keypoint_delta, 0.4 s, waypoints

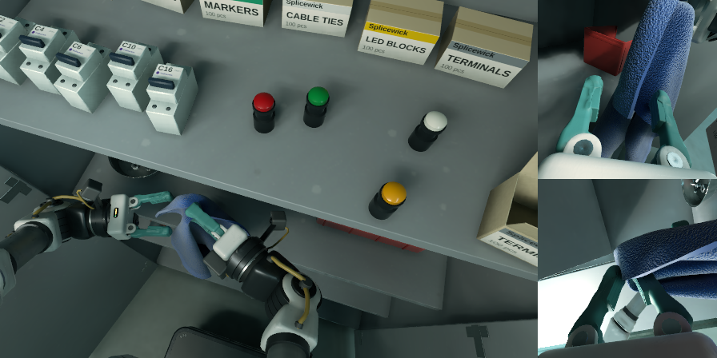R -112 511 171, -75 3 66, 2 100 -2, 6. L -190 597 201, 100 1 8, 8 0 -100, 50. Camera 1504, 0 91 41, 100 0 0

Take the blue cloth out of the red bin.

R500499500 L500500499497500540503500464
